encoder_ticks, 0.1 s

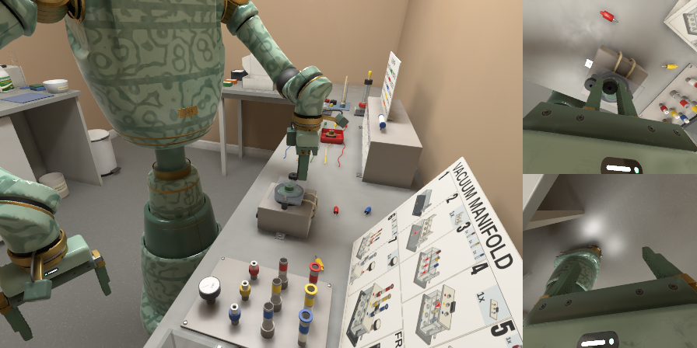R joints 26 58 -51 89 82 -81 48, 375 -407 837, 0 0 -100, 0 -100 0, 110. L joints 42 17 -47 89 87 -131 136, 457 124 941, 0 0 -100, 67 -74 0, 25. Torso joints 445. Base. Camera 831 -400 1282, -62 62 -48, 70 71 2
2345,2713,1466,3063,2984,1127,2598,110,2525,2244,1511,3057,3043,554,3591,25,445,0,0,2048

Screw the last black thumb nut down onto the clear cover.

2345,2714,1467,3065,2985,1127,2599,110,2548,2157,1492,2985,3004,561,3856,19,445,0,0,2048
